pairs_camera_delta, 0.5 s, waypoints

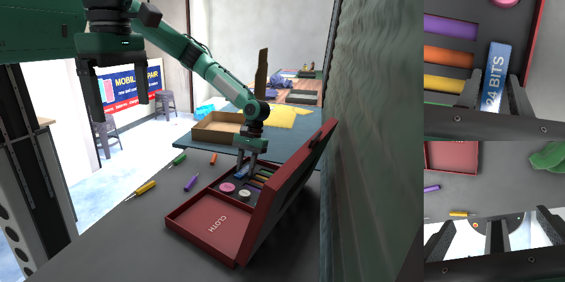R -162 -65 431, 1 92 40, -36 38 -85, 110. L 114 100 818, -16 97 18, -79 -24 57, 35. Base. Camera 448, -1 -92 -40

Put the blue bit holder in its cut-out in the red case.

R: position x=+0 y=+0 z=+0 rotation rx=+0.0 ry=+0.0 rz=-0.1 | L: position x=-1 y=-32 z=-14 rotation rx=+0.0 ry=+0.0 rz=+0.0 grip=-1
